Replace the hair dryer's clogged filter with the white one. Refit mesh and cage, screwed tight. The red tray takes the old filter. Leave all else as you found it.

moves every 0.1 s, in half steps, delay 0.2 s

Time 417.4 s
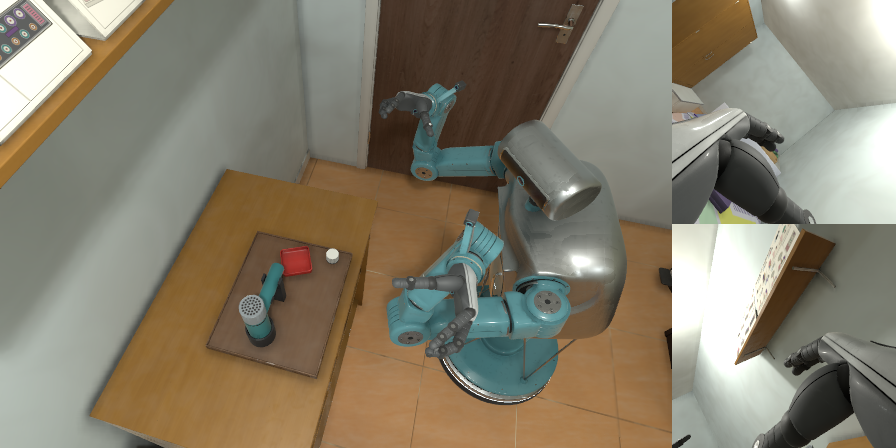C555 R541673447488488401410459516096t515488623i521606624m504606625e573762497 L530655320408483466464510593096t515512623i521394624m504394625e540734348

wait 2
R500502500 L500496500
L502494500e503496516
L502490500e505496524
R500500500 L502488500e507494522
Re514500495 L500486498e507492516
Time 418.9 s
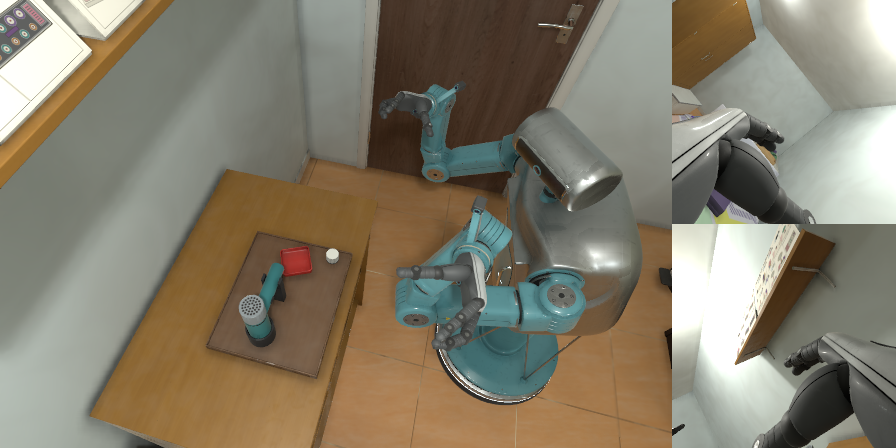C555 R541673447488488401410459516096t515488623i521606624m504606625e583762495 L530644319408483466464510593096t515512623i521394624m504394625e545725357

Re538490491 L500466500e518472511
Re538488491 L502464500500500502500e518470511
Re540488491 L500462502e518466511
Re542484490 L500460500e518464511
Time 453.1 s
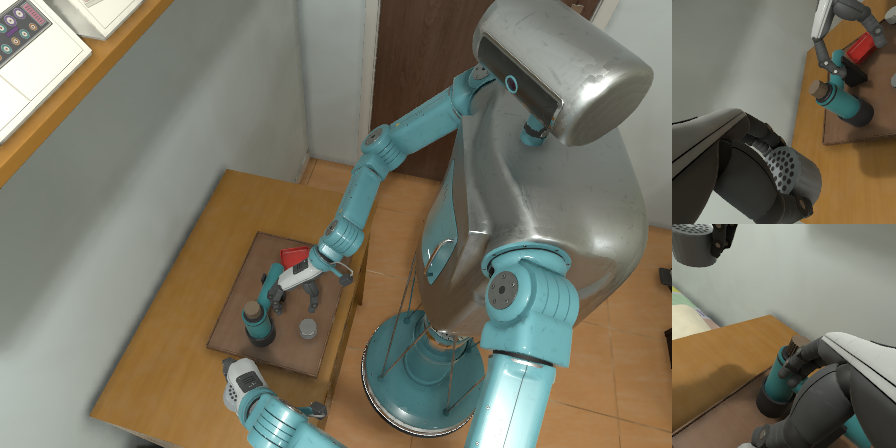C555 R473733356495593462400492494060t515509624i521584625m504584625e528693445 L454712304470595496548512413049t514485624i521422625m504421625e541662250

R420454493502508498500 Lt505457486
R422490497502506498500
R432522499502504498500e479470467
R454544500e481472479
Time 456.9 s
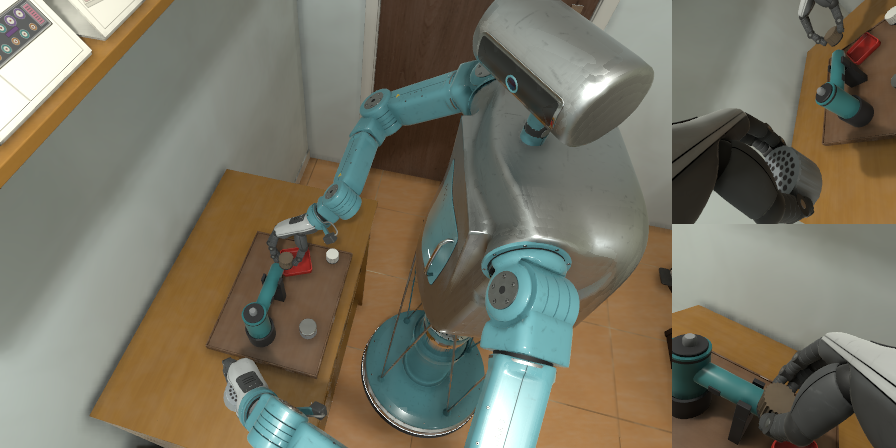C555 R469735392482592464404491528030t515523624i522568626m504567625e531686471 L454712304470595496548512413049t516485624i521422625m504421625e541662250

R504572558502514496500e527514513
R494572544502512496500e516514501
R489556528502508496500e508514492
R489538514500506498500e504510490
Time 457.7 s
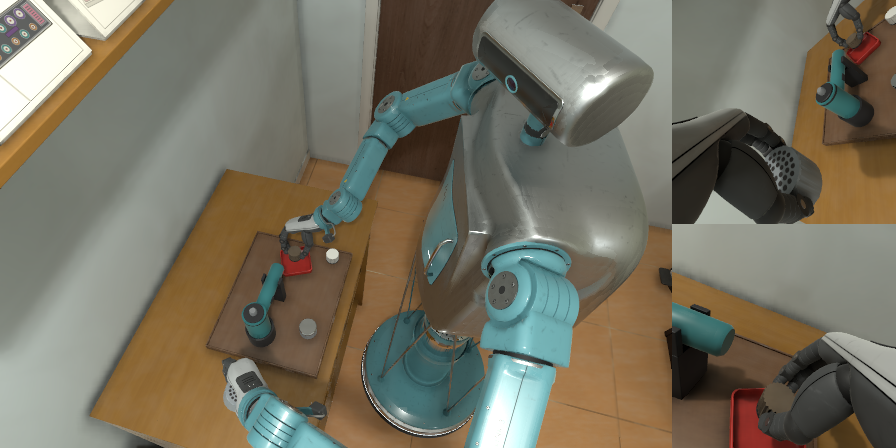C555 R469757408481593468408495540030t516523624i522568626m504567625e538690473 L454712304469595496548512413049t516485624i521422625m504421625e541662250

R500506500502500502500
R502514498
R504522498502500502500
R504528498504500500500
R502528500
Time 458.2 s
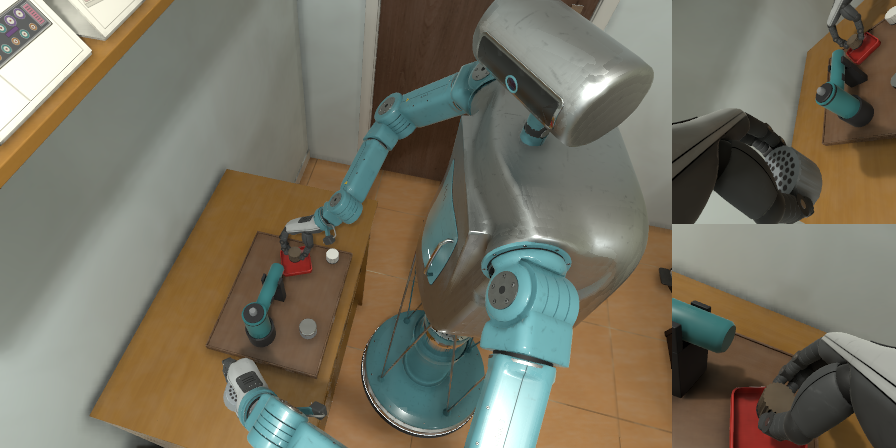C555 R469759408480593469409494540030t516523624i522568626m504567625e538692471 L454712304470595496548512413049t516485624i521422625m504421625e541662250

R502524500
R502518500
R500510500500500502500
R500504500
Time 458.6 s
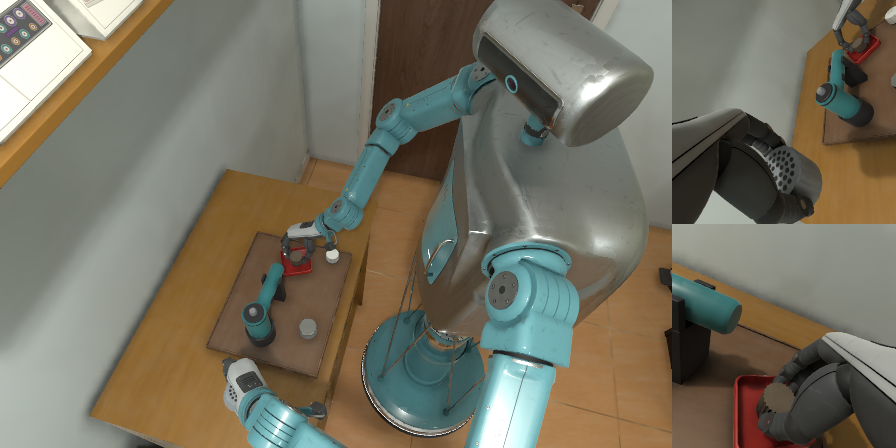C555 R470765408481594471408494540030t516523624i522568626m504567625e539694469 L454712304470595496548512413049t516485624i521422625m504421625e541662250

hold
hold
R500500500t500507499i499495499m500498500
Rt499500500i500499500m500499500
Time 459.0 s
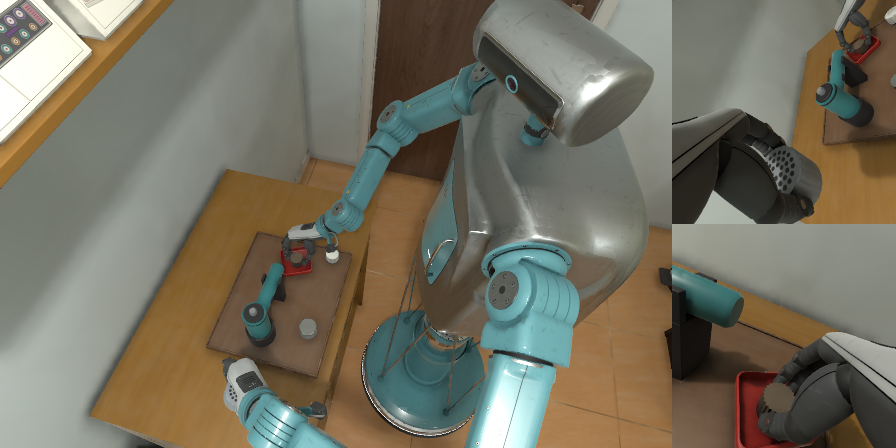C555 R470766408480593471409493540030t516523624i522568626m504567625e540694469 L454712304469595496548512413049t516485624i521422625m504421625e541662250

Rt500499500i500501500m500501500
R498498500t500499500i500502500m500502500
R500494500t500498500i500502500m500503500
R500484500t500497500i500503500m500503500
R504468500t500492500i500509500m500509500e493486516
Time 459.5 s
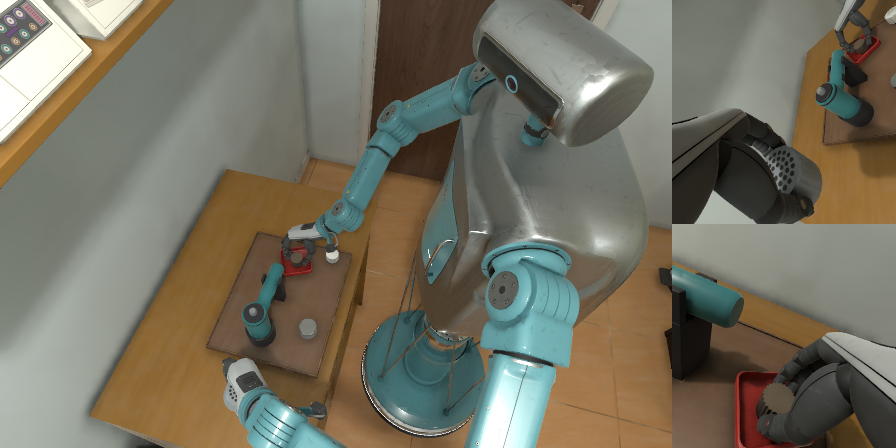C555 R470765408480593471409493540033t515521625i521569626m504569625e539694469 L454712304469595496548512413049t516485624i521422625m504421625e541662250

R512454502i500510500m500510500
R530448505502498500500t500495500
R548452508
R566470510502498498500 Lt505456485
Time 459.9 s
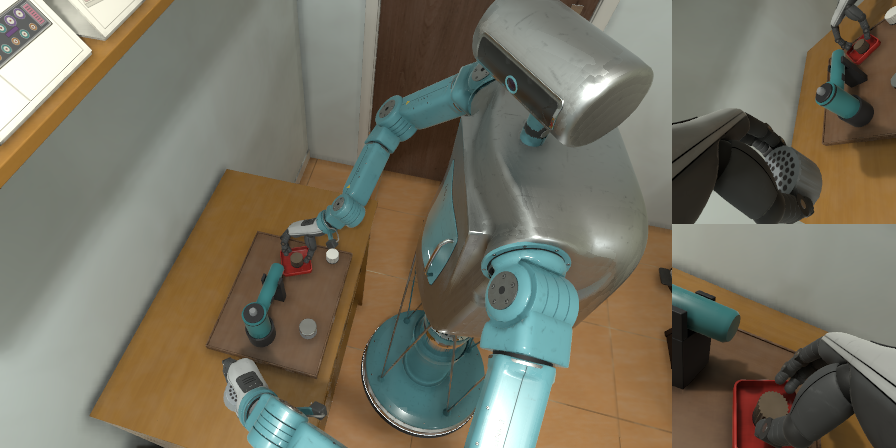C555 R472758408480593471409492540049t515514625i521579626m504578626e539691474 L454712304470595496548512413049t516485624i521422625m504421625e541662250

R576490511504498498500e529496531
R576508511504496496500
R566518510504498494500
R548522506504498494500
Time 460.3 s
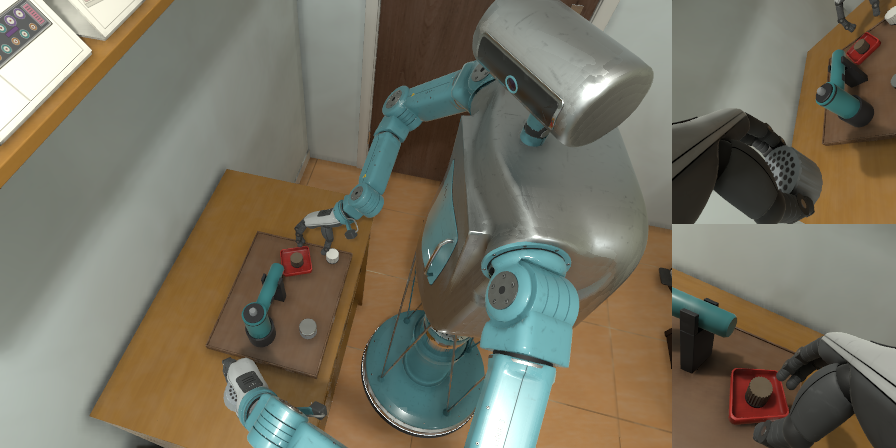C555 R486752411481594473408492538052t515513625i521580626m504580626e546690481 L454712304469595496548512413049t517485624i521421625m504421625e541662250

R530518503
R514510501
hold
hold
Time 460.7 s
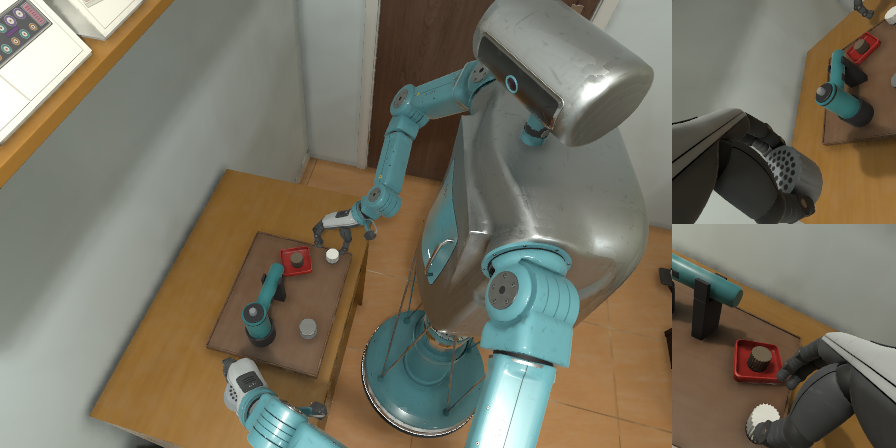C555 R496756412484595474407495537052t515513625i521580626m504580626e550692482 L454712304470595496548512413049t517485624i521421625m504421625e541662250

hold
R498508500
R498516500
R500524498
R500530498
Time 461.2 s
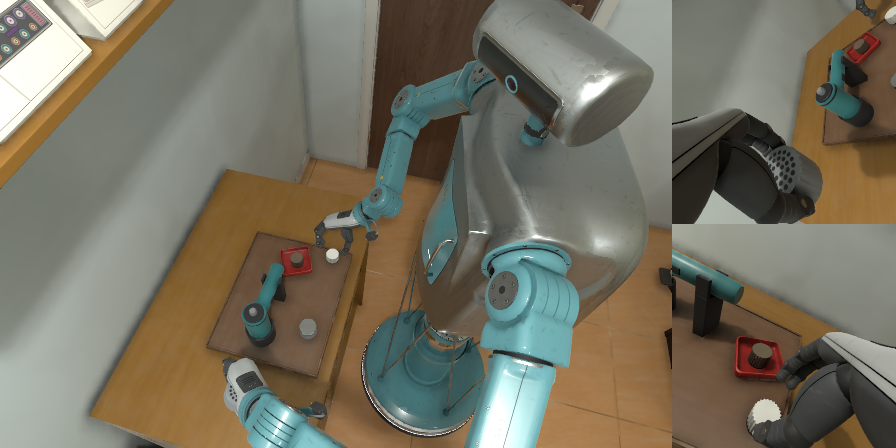C555 R495758412484595474407495537052t515513625i521580626m504580626e550692481 L454712304469595496548512413049t517485624i521421625m504421625e541662250

R500534500e498508490
R500530502 Lt503456485
R498522500
R500514500
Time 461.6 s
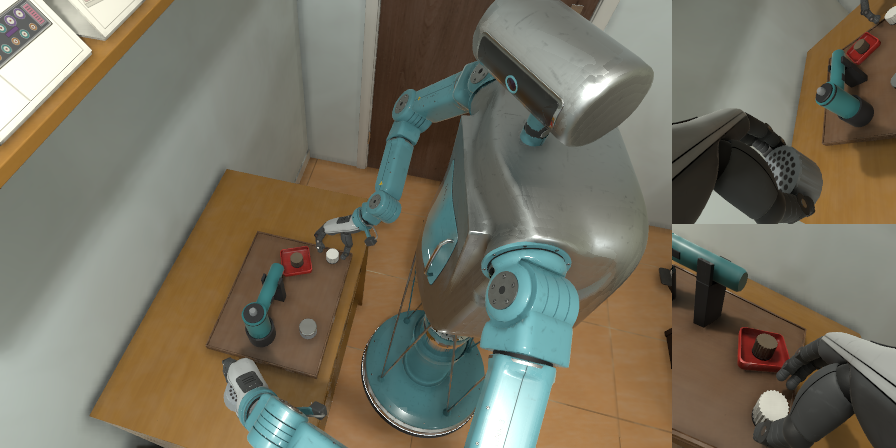C555 R495764412484595474407495537052t515513625i521580626m504580626e550694479 L454712304470595496548512413049t517485624i521421625m504421625e541662250

R500506500
hold
hold
Rt500508500i500494500m500494500
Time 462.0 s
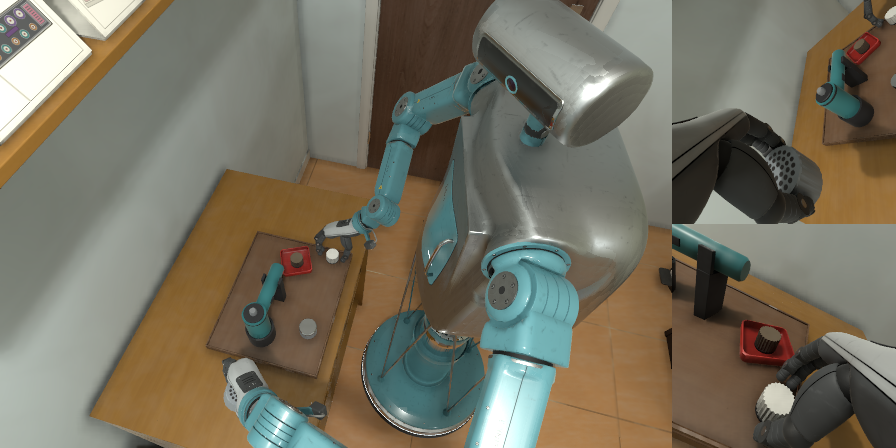C555 R495766412484595474407495537052t515513625i521580626m504580626e550695479 L454712304469595496548512413049t517485624i521421625m504421625e541662250

Rt500514500i500488500m500488500
Rt500514500i500487500m500488500
Rt500512500i500486500m500487500
Rt500502499i499496499m500500499 Lt502456485
Rt501508498i499495498m500500499
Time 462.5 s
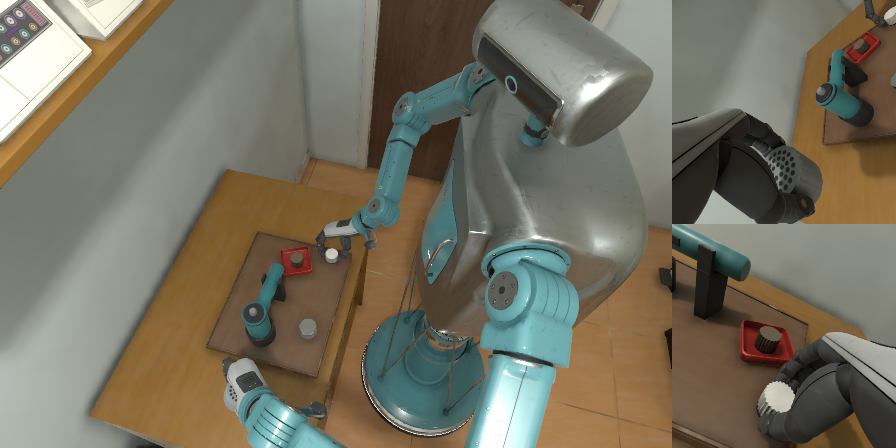C555 R495766412484595474407495537032t515523625i522571626m504571626e550695479 L454712304469595496548512413049t517485624i521421625m504421625e541662250

Rt501514496i499493497m500500498
Rm500498499
R500496498t501514497i500489498m500495499
R498486496500498500500
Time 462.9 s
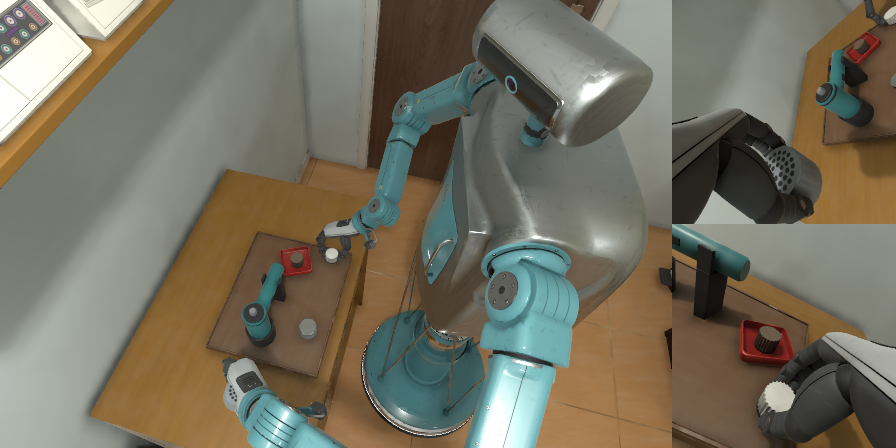C555 R495766412484595474407495537030t515524624i521570626m504570625e550695479 L454712304470595496548512413049t515485624i521422625m504421625e541662250

R492466490500496500500
R483446481500492502500i499489497
R471432467498490504500e468480497
R462428453498490504500e458480488
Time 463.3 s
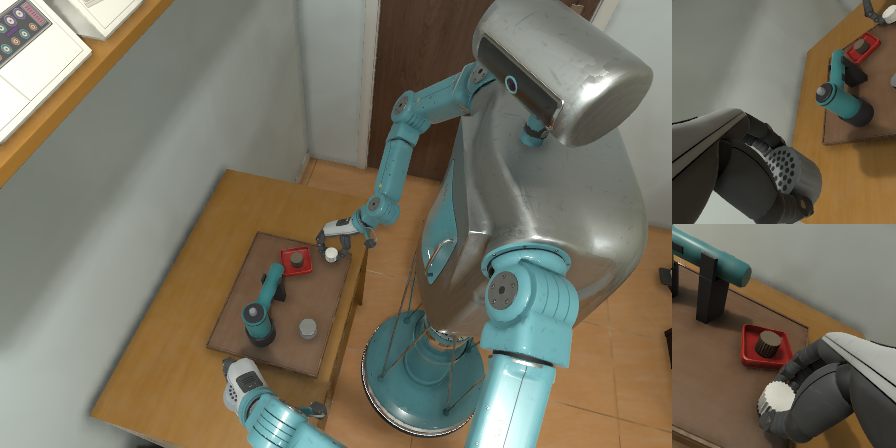C555 R494761410485595474406494535030t515524625i522569626m504569625e548693479 L454712304469595496548512413049t515485624i521422625m504421625e541662250

R456432444498488504500e453486474
R452438438498488504500e451488466
R448442436498490504500e448488458
R446444434498492504500e448486452
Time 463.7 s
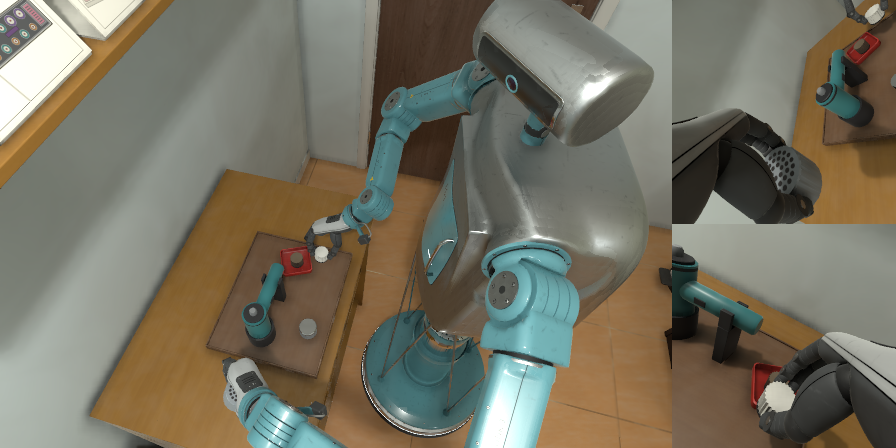C555 R486747400484594471404492527030t515524625i521569626m504569625e539690475 L454712304470595496548512413049t515485624i521422625m504421625e541662250

R443448432500490504500e448484446
R443452430500490502500e450482442
R443456428500490500500e452478438
R441460428500490500500e452474434
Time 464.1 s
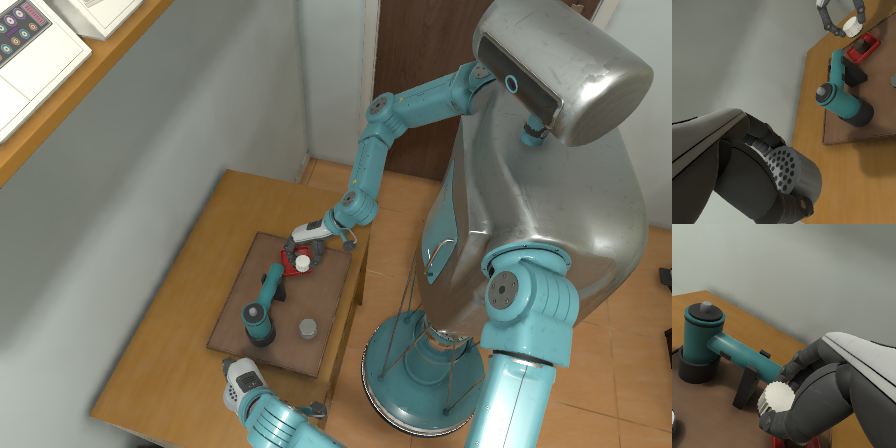C555 R474735385484594470403490520030t515524625i521569626m504569625e527686463 L454712304470595496548512413049t515485624i521422625m504421625e541662250

R439462426502490498500e455470428
R439466426502490496500e459468421
R439476426502488496500e465466421
R443490430502486496500e471464421
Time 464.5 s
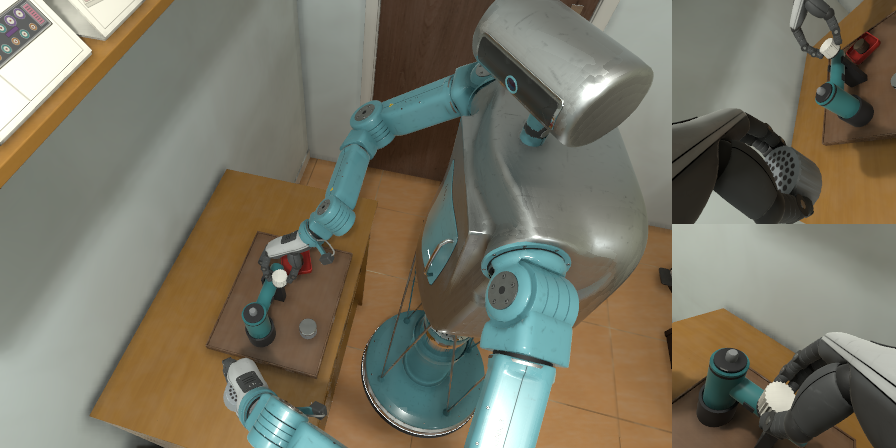C555 R461727370488594470401491513030t515524625i521569626m504569625e518680448 L454712304470595496548512413049t515485624i521422625m504421625e541662250

R454500444502486496500e475462431
R469508463502490498500e484470451
R483510481
R494504494500498500500
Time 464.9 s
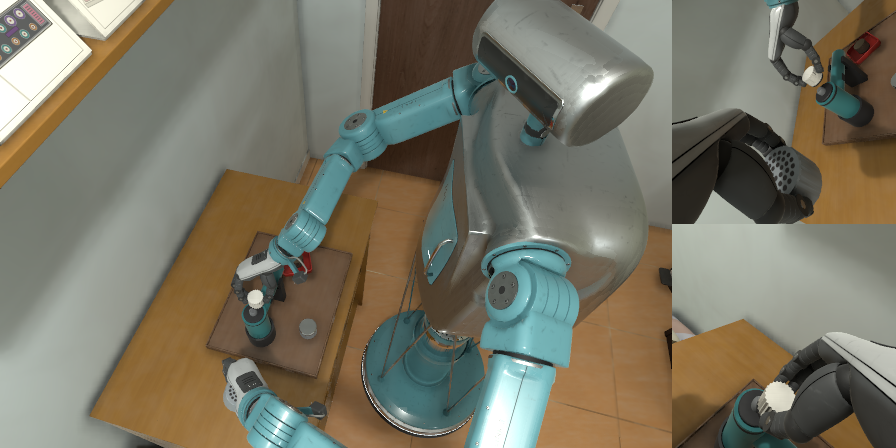C555 R452725357493595470400494504030t515524625i521569626m504569625e513674436 L454712303469595496548512413049t515485624i521422625m504421625e541662250

hold
hold
hold
R500504500
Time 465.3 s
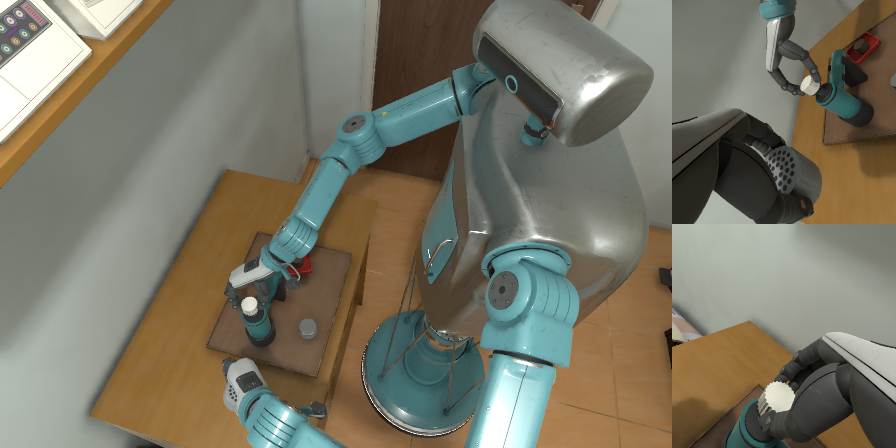C555 R449726355495595471400495501030t515524625i521569626m504569625e513672432 L454712304469595496548512413049t515485624i521422625m504421625e541662250

R502508500
R502514500
R502516500
R502518500
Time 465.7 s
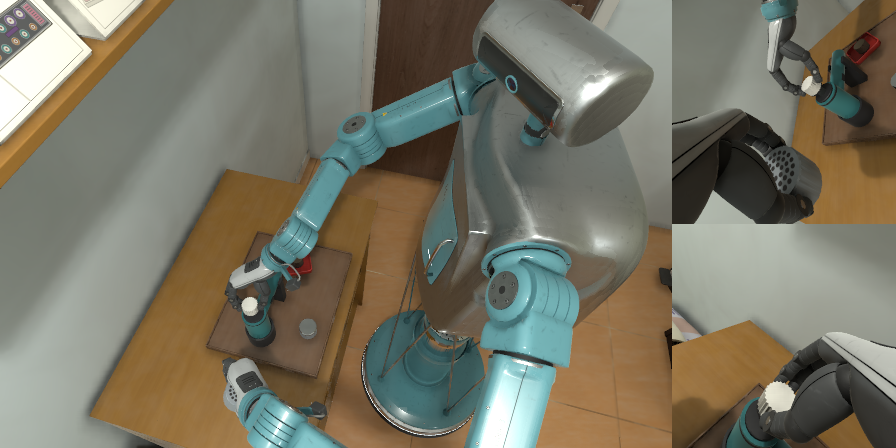C555 R450728355494595471400495501030t515524625i521569626m504569625e513673432 L454712304470595496548512413049t515485624i521422625m504421625e541662250

R502518500
R500514500
R500510500
hold
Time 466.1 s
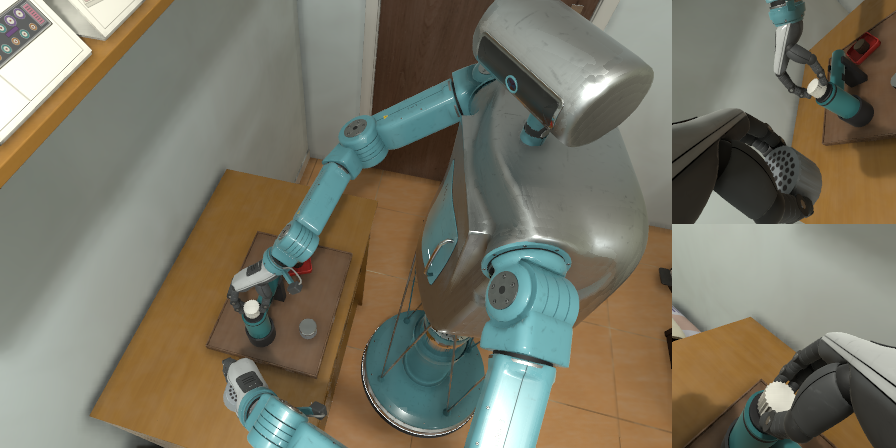C555 R450731355495595471400495501030t515524625i521569626m504569625e514674431 L454712304470595496548512413049t515485624i521422625m504421625e541662250

R500502500
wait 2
Rt501507499i500495499m500498500
R500500500t500501500i500499500m500499500
Rt500499500i500501500m500501500
R500498500t500498500i500502500m500502500 Lt505456485
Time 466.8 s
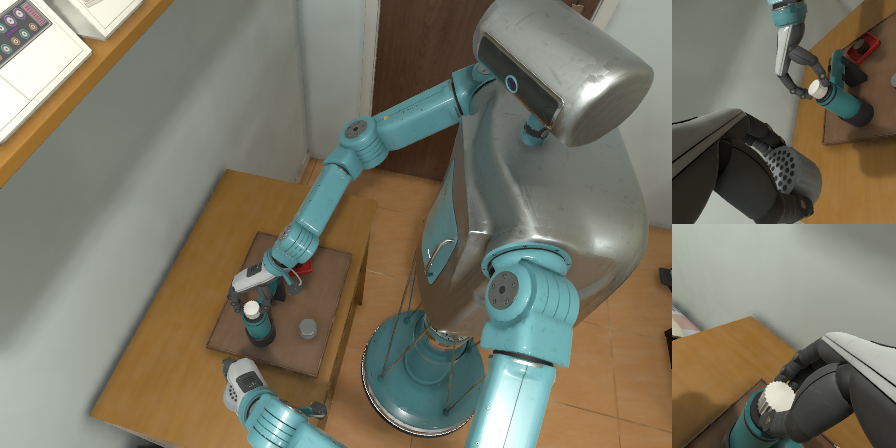C555 R450732355495595471400495501031t515523625i521570626m504569626e514675431 L454712304469595496548512413049t515485624i521422625m504421625e541662250

R500492500t500498500i500502500m500503500
R500482500t500497500i500503500m500503500
R506466500t500493500i500507500m500508500
R516452499t500488500i500512500m500513500
R540454497500498500500t500487500i500513500m500514500e491486526
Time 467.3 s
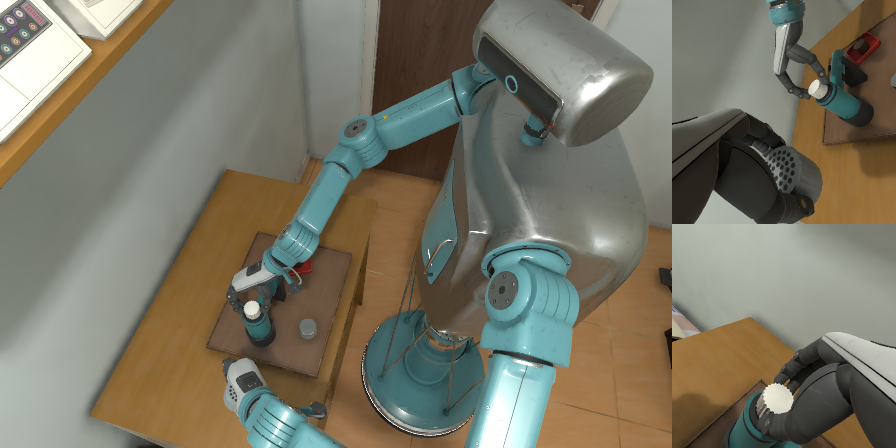C555 R450729355495595471400495501037t515520625i521573626m504572626e513674432 L454712304470595496548512413049t516485624i521421625m504421625e541662250

R564468496498496500500e497496534
R580496499496494502500e507516536
R584526503496494502500
R574554505496494502500
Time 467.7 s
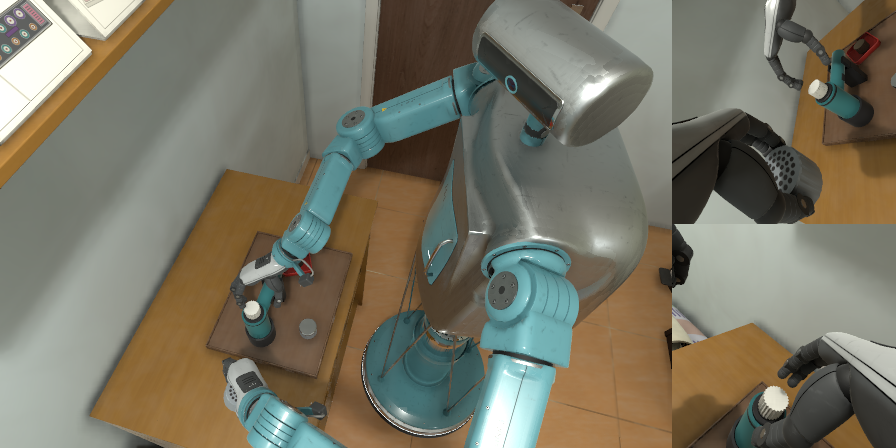C555 R460721354494595470400494500064t515507625i521586626m504587626e513673439 L454712304470595496548512413049t516485624i521421625m504421625e541662250

R562574506498494500500
R546586508498494498500e530542513
R534592509500494498500e528536509
R522594509500494498500e526534501
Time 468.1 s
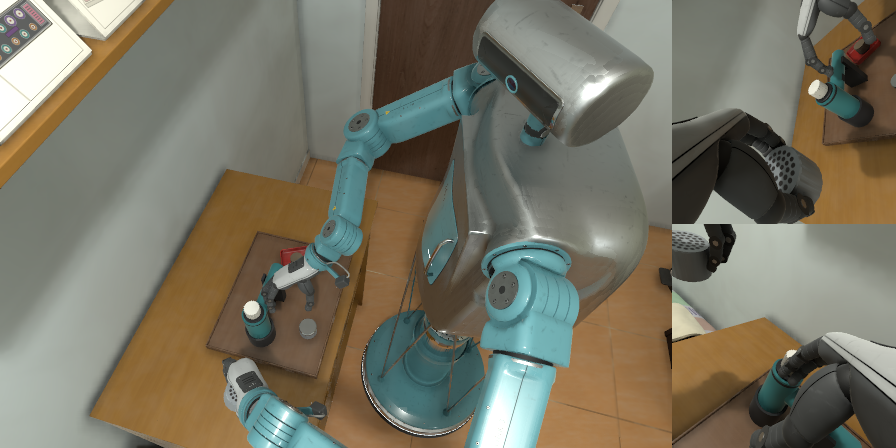C555 R475733355495594467400493495066t515506625i521587626m504587626e519683444 L454712304470595496548512413049t516485624i521421625m504421625e541662250

R516590507500494496500
R508568506
R504542502500498498500 Lt503456485
R502520500500498500500
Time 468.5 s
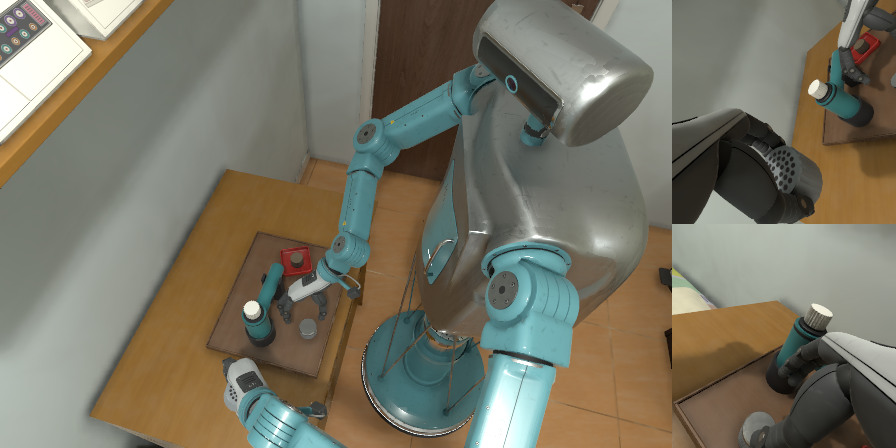C555 R479750357497594467401494492066t515506625i521587626m504587626e524689444 L454712304470595496548512413049t516485624i521421625m504421625e541662250

hold
hold
hold
R498506500
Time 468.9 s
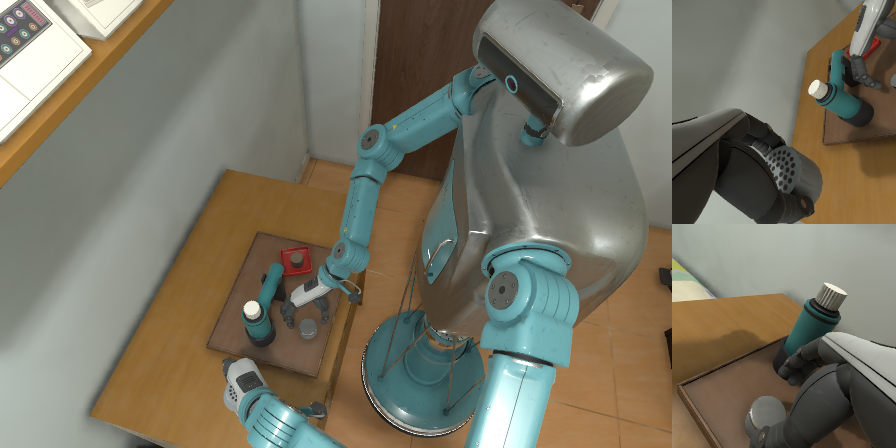C555 R480756357498594467401495490066t515506625i521587626m504587626e526691443 L454712304469595496548512413049t516485624i521422625m504421625e541662250

R498514500
R500524500
R500530500
R500532500
R500530500e506506488
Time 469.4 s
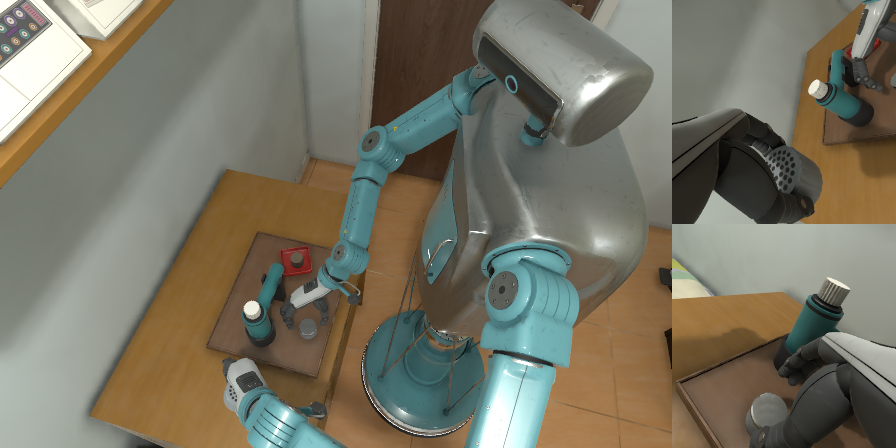C555 R480760357498594467401495490066t515506625i521587626m504587626e527693441 L454712304470595496548512413049t516485624i521422625m504421625e541662250

R500522500
R500514500
hold
R500502500
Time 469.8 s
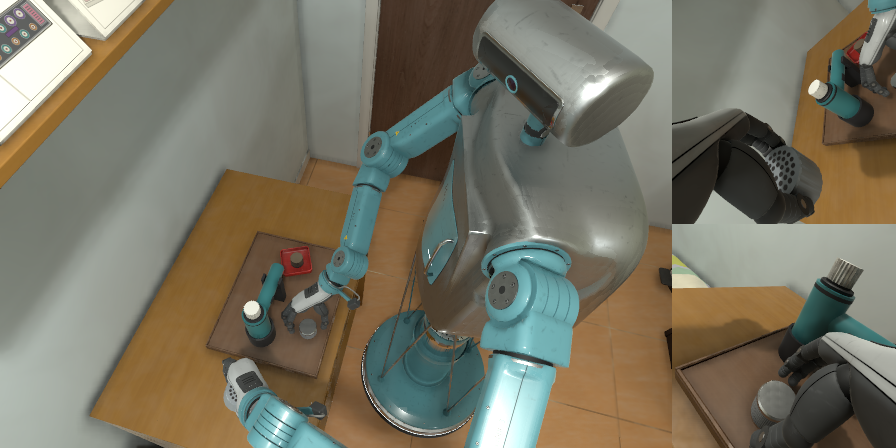C555 R480765357498594467401495490066t515506625i521587626m504587626e528694439 L454712304470595496548512413049t516485624i521422625m504421625e541662250

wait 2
Ri500499500m501497500
Rt500506500i500494500m501492500
Rt500510500i500490500m500488500
Ri500490500m500488500
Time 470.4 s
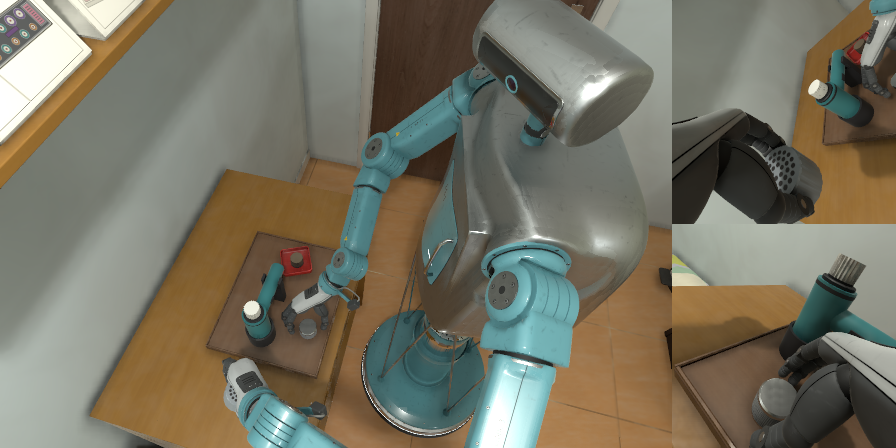C555 R480766357498594467401495490065t515506625i521587626m504586626e528694439 L454712304469595496548512413049t516485624i521422625m504421625e541662250

Rt500509500i500489500m500487500
Rt500509500i500488500m500494500
Rt500506500i500493500
Rt500501499i500497499m500497499
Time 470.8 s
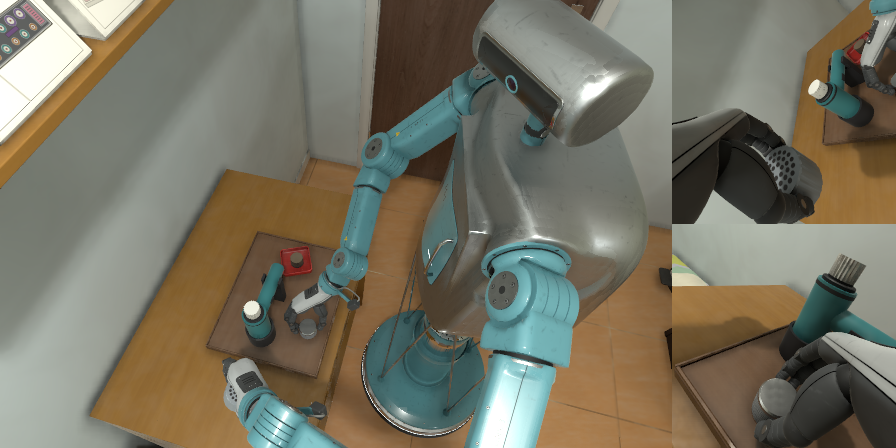C555 R480766357498594467401495490042t515516625i521574626m504572626e528694439 L454712304470595496548512413049t516485624i521422625m504421625e541662250

Rt501506498i499495498m500495498 Lt502456485
Rt501511498i499492498m500494498
R500498500t501515497i499491498
R500490500t501515498
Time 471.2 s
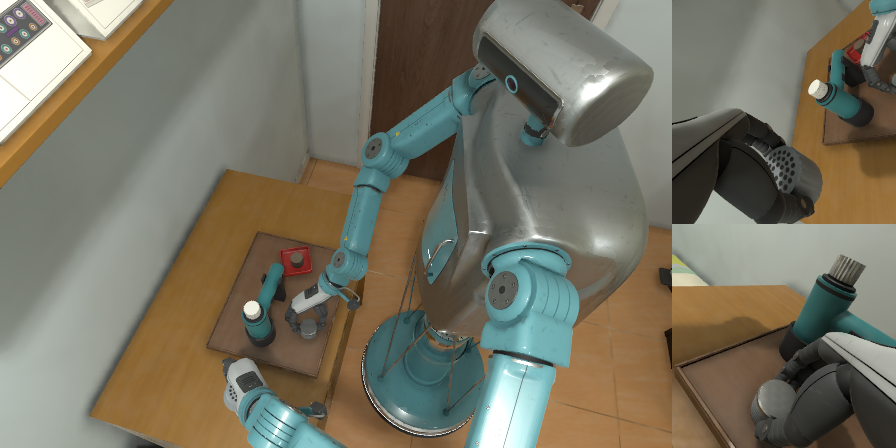C555 R480766357498594467401495490040t515515624i521571625m504570625e528694439 L454712304470595496548512413049t515485624i521422625m504421625e541662250

R500478500t501515498m500495499
R498456500500500502500i500491498
R496434500500502504500e481478523
R492418498498502504500e475472523
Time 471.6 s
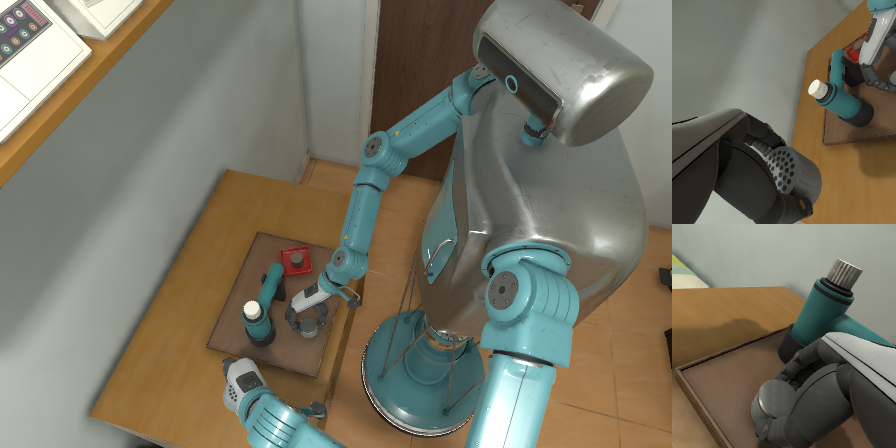C555 R480763357498594467401495490039t515516624i521570625m504570625e527693441 L454712304469595496548512413049t514485624i521422625m504421625e541662250

R488412498498502506500e475470521
R482410499498502506500e477468517
R476410499498504508500e476468511
R466414497498504510500e476468505
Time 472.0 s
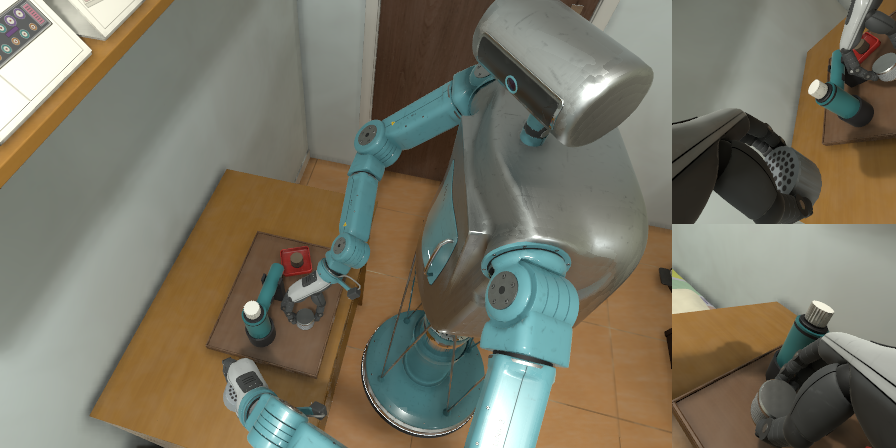C555 R478745357494594466401490492039t515516624i521570625m504570626e522686445 L454712304470595496548512413049t514485624i521422625m504421625e541662250

R456420496498504510500e476468499
R446430494498504510500e478466491
R436442494498506512500e479468485
R430462495500508512500e483476477
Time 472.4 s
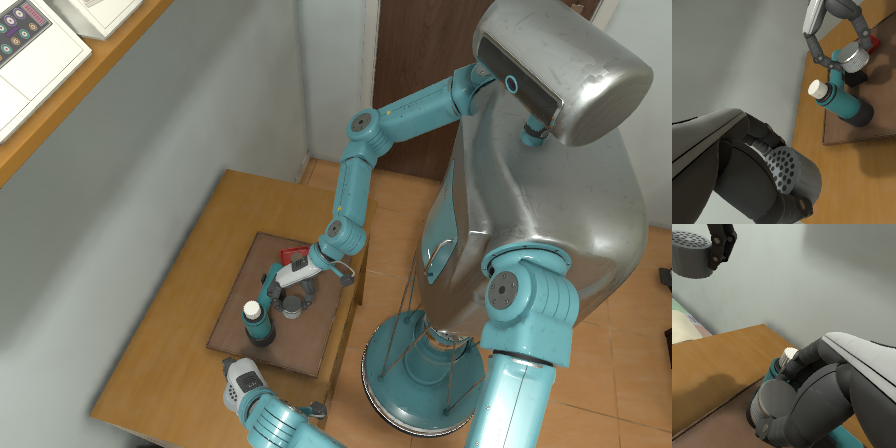C555 R469727356486593465402483495039t515516624i521570625m504570626e517679445 L454712304470595496548512413049t514485624i521422625m504421625e541662250

R430482495502508510500e487484468 Lt505457485m501518494
R446498496502506508500e493492472
R466506497502504506500
R486506499
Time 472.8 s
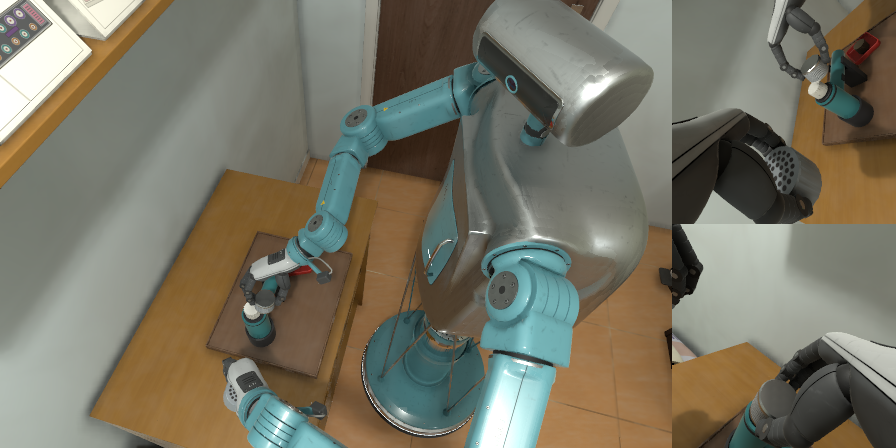C555 R454720355477592467403476500039t515516624i521570625m504570626e514675440 L454712304470595496548512413049t515485624i521422625m504421625e541662250

hold
R500500500
hold
R500502500
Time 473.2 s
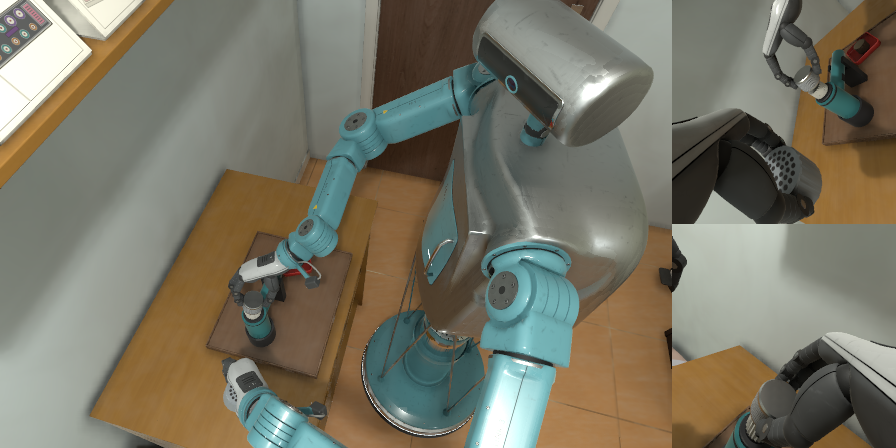C555 R451721355475591468403474501039t515516624i521570625m504570626e514675438 L454712304469595496548512413049t516485624i521422625m504421625e541662250

R498504500502502500500
R498508498504502502500
R498508498504500502500
R500510498502500500500t500514498m501494498
R498508500
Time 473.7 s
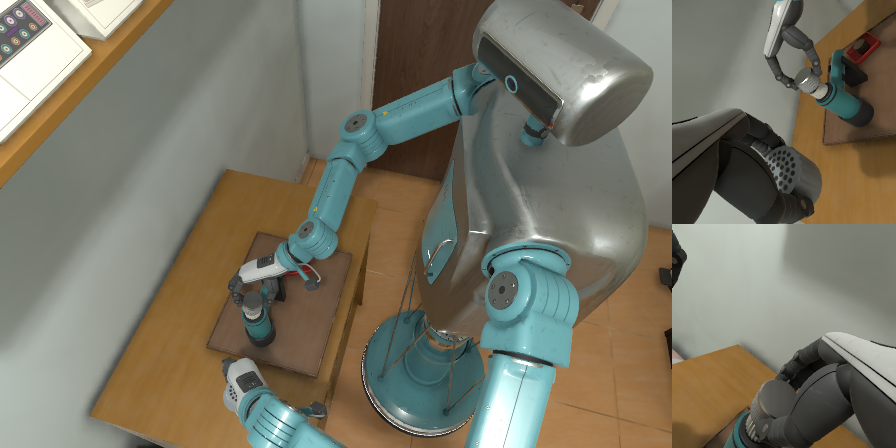C555 R451722355474592470404473501039t515516624i521570625m504570626e514676437 L454712304470595496548512413049t516485624i521422625m504421625e541662250

R498508500
R494506500500500496500
R492506500500500490500
R490504500499500484500
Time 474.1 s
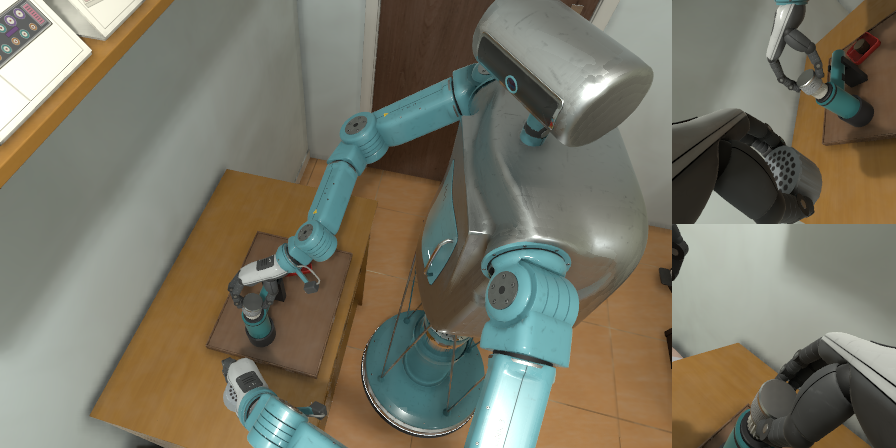C555 R451724355475592470403474501039t515516624i521570625m504570625e515676436 L454712304469595496548512413049t516485624i521422625m504421625e541662250

R490508500501500478500
R492510500501500476500
R494512500499500480500
R498516500500500488500
